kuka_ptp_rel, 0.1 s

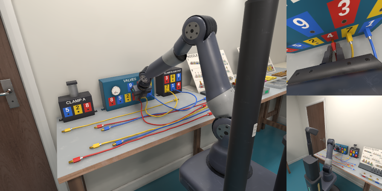R joints -16 28 91 -25 24 35, 612 116 53, 64 0 -77, 0 -100 0, 15. Torso joints 343. Base. Camera -254 509 398, 85 -42 -33, -47 -88 -7

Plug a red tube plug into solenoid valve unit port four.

PTP_REL {A1 0.11, A2 0.54, A3 -0.93, A4 0.50, A5 0.32, A6 -0.61}
GRIP(0.4)
